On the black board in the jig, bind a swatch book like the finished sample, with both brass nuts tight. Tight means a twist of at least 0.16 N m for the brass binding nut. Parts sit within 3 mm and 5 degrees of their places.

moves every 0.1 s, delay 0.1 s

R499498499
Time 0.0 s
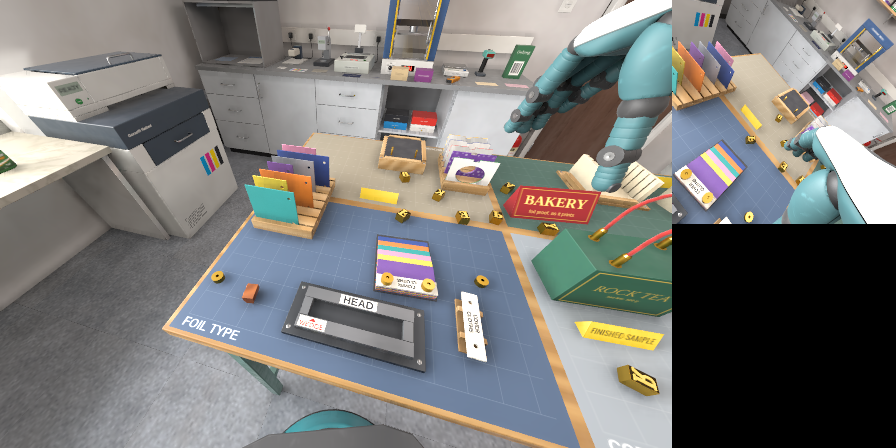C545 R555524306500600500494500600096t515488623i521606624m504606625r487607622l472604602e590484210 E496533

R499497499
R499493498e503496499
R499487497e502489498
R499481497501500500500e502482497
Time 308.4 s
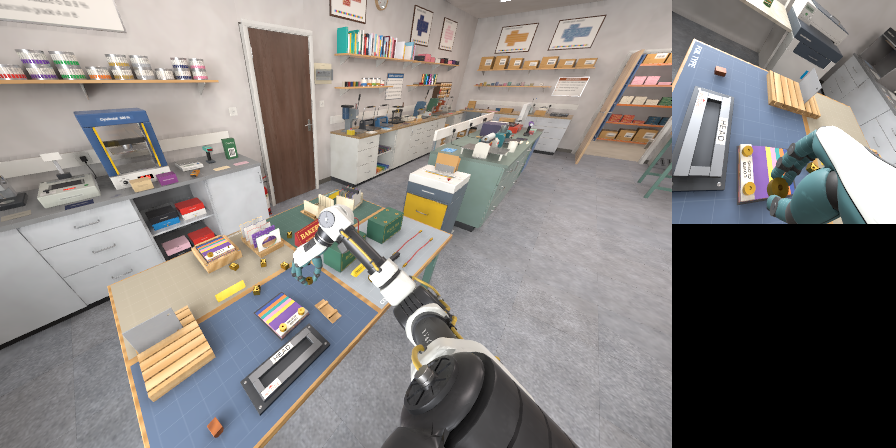C532 R479627373500600499408500460016t515529625i523559626m506560625r490543556l478542551e548604328 E454532

R506485479500482500500
hold
Rt501511497m500495498
Rt500510497i500495498m500496498
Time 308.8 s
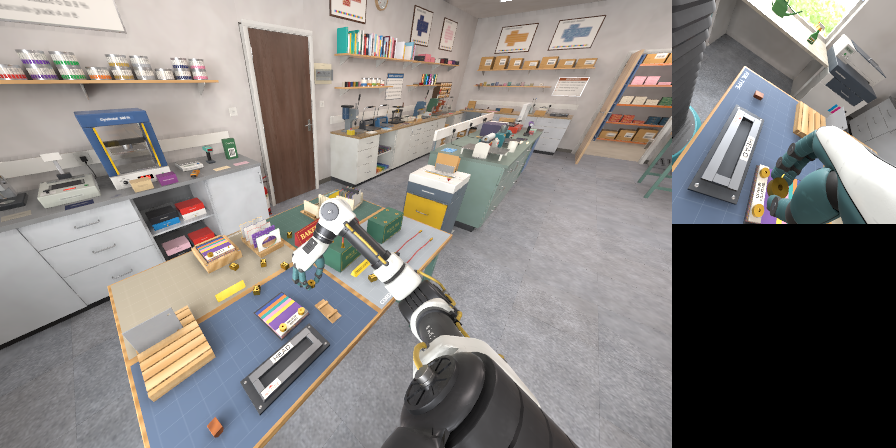C532 R482622366500600500418500442016t515529625i523559626m506560625r490543556l478542551e549603329 E454532

hold
R500498498m500496499
Rt501510498
B500502498
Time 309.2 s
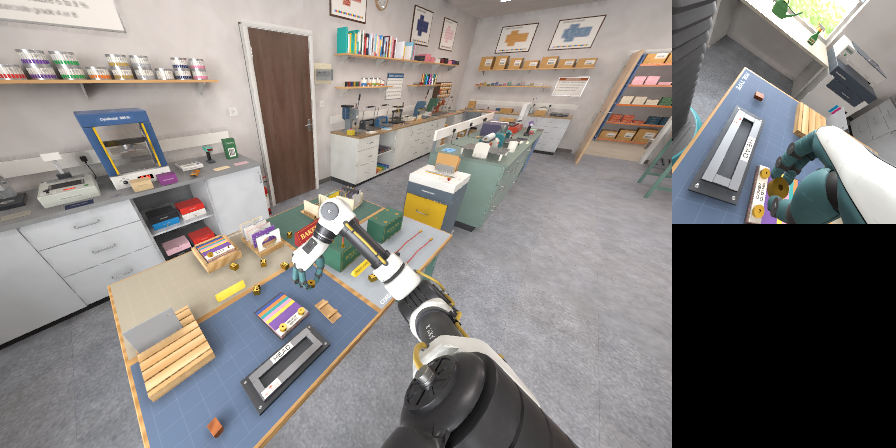C532 R482623366500600500418500442016t514528624i524558625m506561625r490543556l478542551e549603328 E454532

B498506492
B497513482
B496520472
R499497495501499500500 B494527464
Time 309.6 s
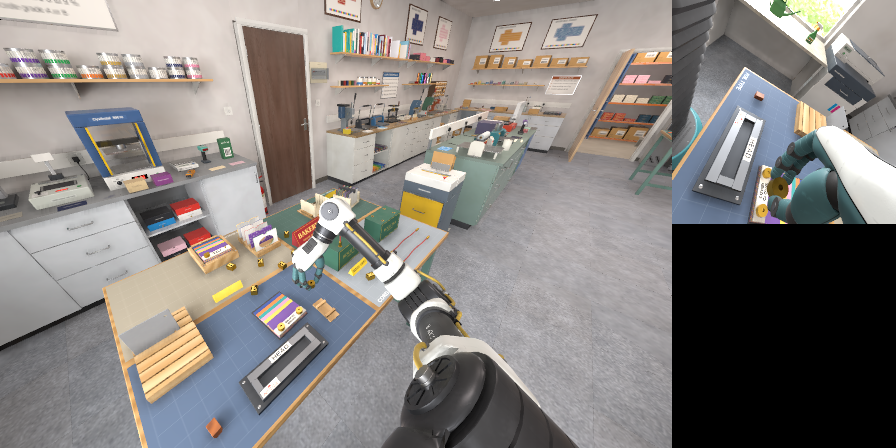C533 R481623365500600499418499442016t514529625i524558625m507561626r490543556l478542551e549603325 E454532

B493533456
B492539448
R499498499t503509498m499494498r500500501 B492543441
B491548434
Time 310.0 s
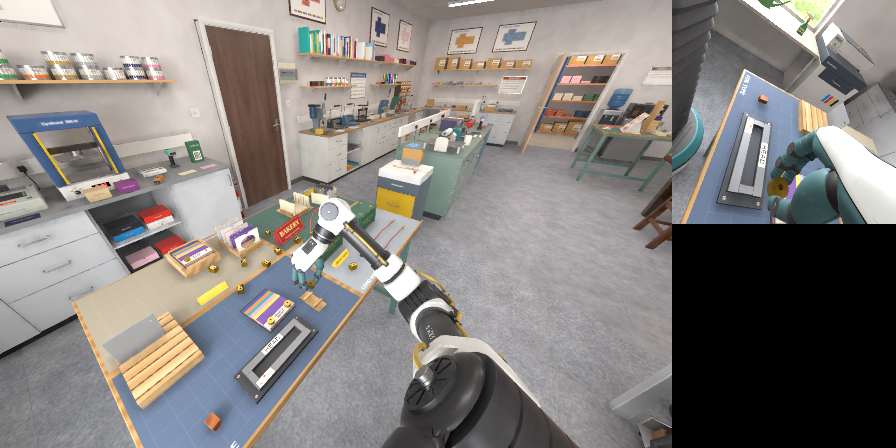C532 R481623365500600500419500442016t514529625i524558625m506561626r490543556l478542551e549603324 E454532

B490552430
B490555425
B490557422
B490559420
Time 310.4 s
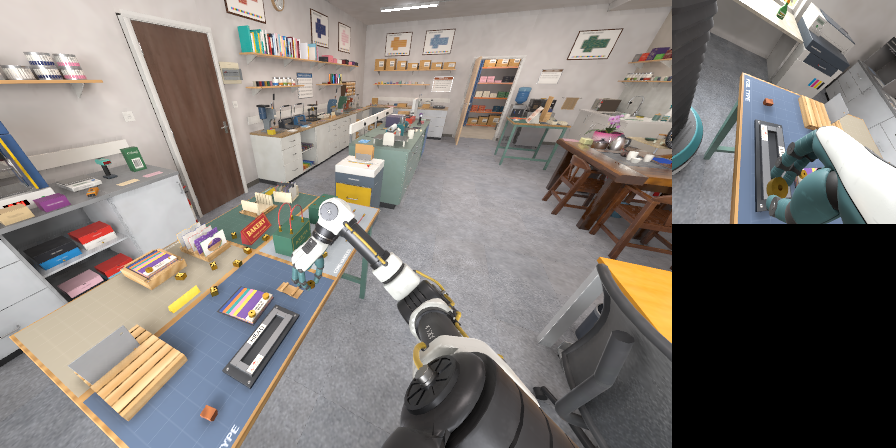C532 R481622366500600500419500442016t516528625i524558625m506560626r490543557l478542551e548603328 E454532

Rt500510498m500496498 B490560420
B490560419
B490558421
B490556424
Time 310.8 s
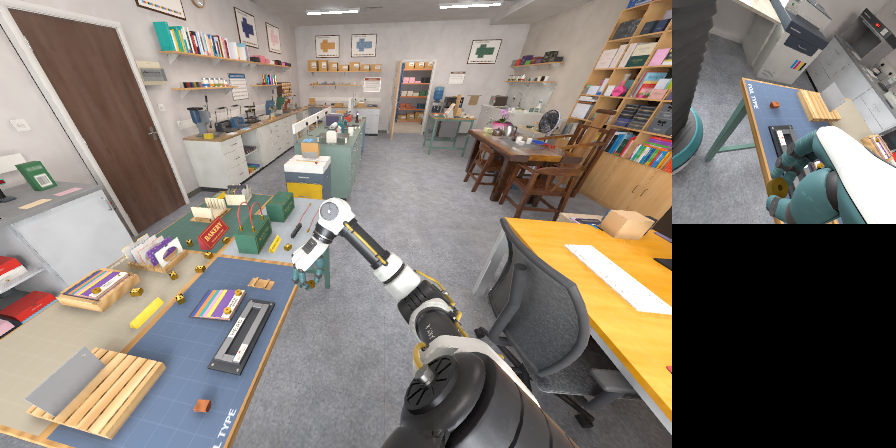C532 R481622366500600500419500442016t515528625i524558625m506560625r490543557l478542551e550603325 E454532

B490553428
B491550432
B492547436
B492542443
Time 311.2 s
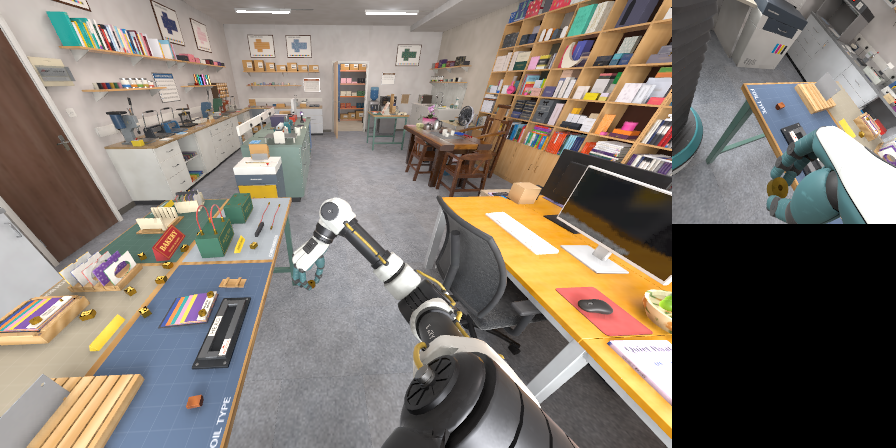C532 R482622366500600500419500442016t515528625i524558625m506560625r490543557l478542551e549603329 E454532

B493536451
B494531458
B495524466
B496517476
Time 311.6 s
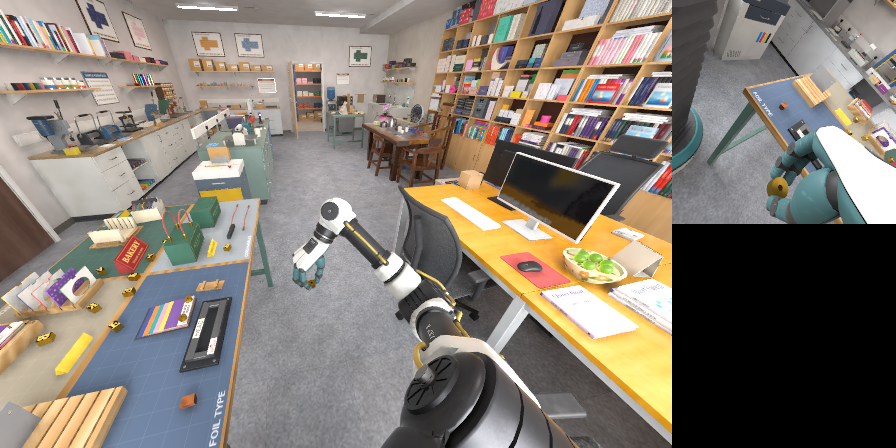C532 R482622367500600500419500442016t515528625i524558625m506560625r490543557l478542551e549603330 E454532

B497511485
hold
B500502499
B502505499
